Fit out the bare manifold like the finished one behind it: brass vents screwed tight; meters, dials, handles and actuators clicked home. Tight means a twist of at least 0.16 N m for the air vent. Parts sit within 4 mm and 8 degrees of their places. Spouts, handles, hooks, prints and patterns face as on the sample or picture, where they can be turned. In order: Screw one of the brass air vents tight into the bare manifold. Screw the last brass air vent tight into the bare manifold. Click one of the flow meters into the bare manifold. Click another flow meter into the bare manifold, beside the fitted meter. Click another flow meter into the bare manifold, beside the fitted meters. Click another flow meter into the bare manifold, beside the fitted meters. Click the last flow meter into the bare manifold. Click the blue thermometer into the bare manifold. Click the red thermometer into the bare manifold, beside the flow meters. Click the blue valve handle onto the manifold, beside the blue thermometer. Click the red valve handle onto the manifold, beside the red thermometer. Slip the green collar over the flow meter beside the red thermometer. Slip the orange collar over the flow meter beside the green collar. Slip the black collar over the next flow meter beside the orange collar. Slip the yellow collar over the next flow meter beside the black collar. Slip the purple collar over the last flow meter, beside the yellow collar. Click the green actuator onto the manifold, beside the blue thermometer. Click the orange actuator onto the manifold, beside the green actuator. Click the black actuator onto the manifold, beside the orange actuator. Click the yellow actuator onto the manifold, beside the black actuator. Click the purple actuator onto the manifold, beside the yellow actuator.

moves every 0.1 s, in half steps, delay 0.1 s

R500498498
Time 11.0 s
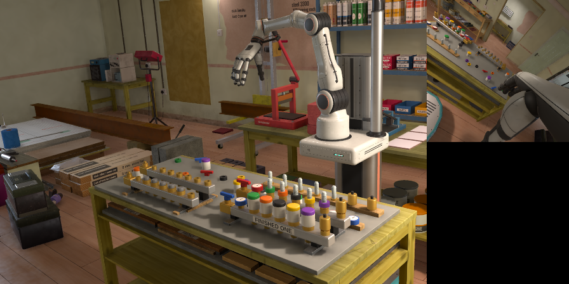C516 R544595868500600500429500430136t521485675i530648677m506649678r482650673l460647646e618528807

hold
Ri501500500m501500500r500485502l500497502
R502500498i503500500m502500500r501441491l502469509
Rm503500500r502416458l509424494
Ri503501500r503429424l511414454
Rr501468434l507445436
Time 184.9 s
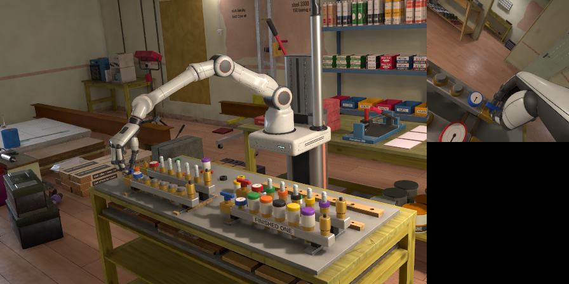C516 R394661738500600497428498431007t521553676i533581678m509582678r486561579l469559572e505567807

hold
R502496502t502518494i498491497m499491496
Rt500499500i500499500m500499500
Ri500501500m500501500
Rt500499500i500501500m500501500
R502498502t500499499i500502499m500502499
Rt500498500i500502500m500502500
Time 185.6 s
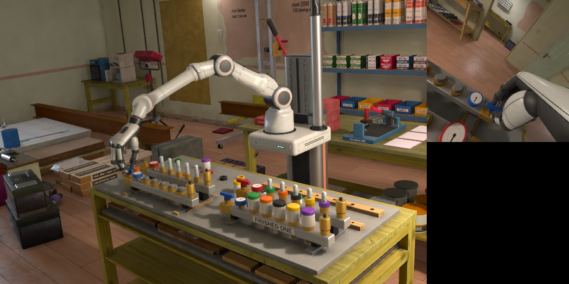C516 R394660738500600497428498431012t521550676i533584679m509584678r486561579l469559572e505566807

Rt500494500i500505500m500505500r500498505l501498504
Rt500495500i500504500m500504500l500498504
R502498502m500502500r500498510l501498508
R502488502t501499500r500498507l501498506
R504472501r500500505l500500504
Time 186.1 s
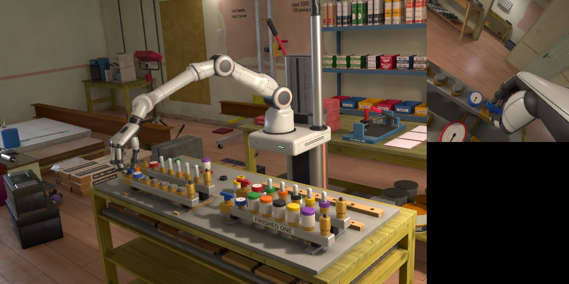C516 R394660739500600497428498431022t521545676i533588678m509589678r486558587l469557579e505567808

R519454505500498500500r500500503l500500502
R540444512500494500500t500499501i500501500m500501500r500500503l500500503
R568452522500492500500
R590470528502490498500t500499500r500499502
R602482530502488498500l501500501
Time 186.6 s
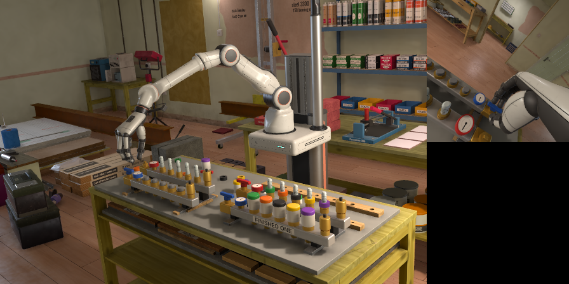C516 R405649742499600497431497428024t521543677i533589678m509589678r486558593l469556584e512556811

R604488530502486498500
R606494530502486498500
R604498530502488498500
R602498530501486496500
R604500530503486495500
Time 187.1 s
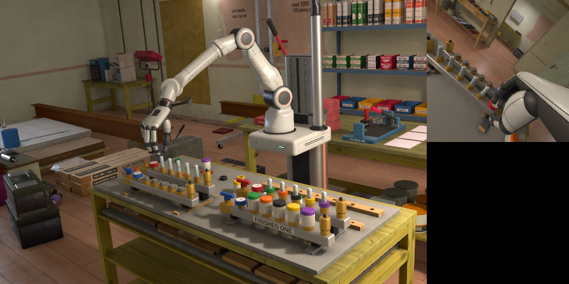C516 R432647750498600497440497420025t521543676i533589678m509589678r486557594l470556584e531538819

R604506532503486495500
R602512530502484498500
R602520530502484498500
R598526529501484496500
R594542528501484496500
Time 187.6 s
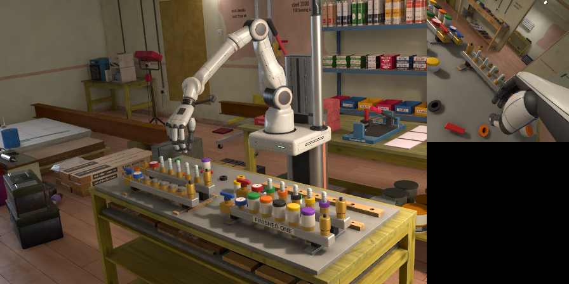C516 R460650759498600499451498413025t521543676i533589678m509589678r486557594l470556584e549530827

R583558525501486496500
R562570521502488498500
R541574514502490498500
R521558507502494498500
R509540503500496498500
